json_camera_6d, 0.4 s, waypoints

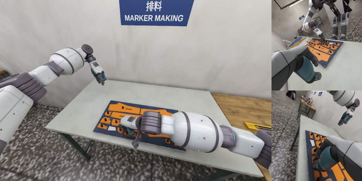R -50 256 578, -7 75 66, -75 -48 46, 1, tips 22 43 153, 24 73 155, 9 55 81. L -285 -67 764, 6 81 59, -80 -32 51, 13, tips 21 -35 154, 23 -81 155, 9 -54 92. Base. Camera 604, 0 -78 -63
{"right": {"position": [-0.050, 0.256, 0.578], "rotation": [-0.661, 0.459, -0.593, -0.747, -0.478, 0.462], "gripper": 0.001, "thumb": [0.022, 0.043, 0.153], "index": [0.024, 0.073, 0.155], "middle": [0.009, 0.055, 0.081]}, "left": {"position": [-0.285, -0.067, 0.764], "rotation": [-0.600, 0.499, -0.625, -0.798, -0.319, 0.511], "gripper": 0.013, "thumb": [0.021, -0.035, 0.154], "index": [0.023, -0.081, 0.155], "middle": [0.009, -0.054, 0.092]}, "base": [0.000, 0.000, 0.000]}

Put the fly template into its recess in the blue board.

{"right": {"position": [-0.050, 0.254, 0.577], "rotation": [-0.661, 0.459, -0.593, -0.747, -0.478, 0.462], "gripper": 0.011, "thumb": [0.022, 0.034, 0.153], "index": [0.023, 0.081, 0.155], "middle": [0.009, 0.055, 0.084]}, "left": {"position": [-0.286, -0.067, 0.764], "rotation": [-0.604, 0.501, -0.620, -0.795, -0.317, 0.518], "gripper": 0.013, "thumb": [0.021, -0.035, 0.154], "index": [0.023, -0.081, 0.155], "middle": [0.008, -0.054, 0.092]}, "base": [-0.001, -0.001, -0.001]}
